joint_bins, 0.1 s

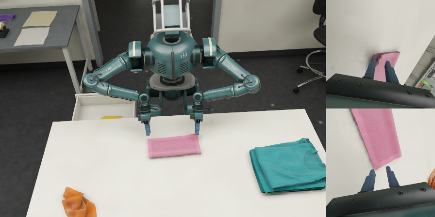R joints 93 50 -123 137 -147 68 16, 383 -161 865, 52 8 -85, 85 -5 52, 31. L joints 82 41 -117 135 -156 77 18, 386 122 849, 59 -8 -80, 81 0 59, 25. Torso joints 385. Base. Camera 1593 -52 2281, -70 -1 -71, 3 100 -4

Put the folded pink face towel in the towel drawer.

133 126 131 125 142 127 132 75 131 131 129 131 133 127 126 58 128 128 128 128
